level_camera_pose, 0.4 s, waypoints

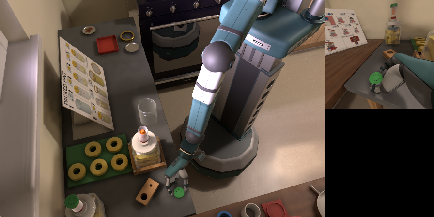R 41 1033 310, 19 71 -68, -97 1 -26, 25, tips 15 18 125, 15 73 125, 6 44 74. Base. Camera 1828, -2 82 57, 100 2 0
R510758327519571432403501474025t500500500i500500500m500500500 B500500500

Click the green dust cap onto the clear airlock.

R510758327519571432403500474008t501519496i502483496m501500495
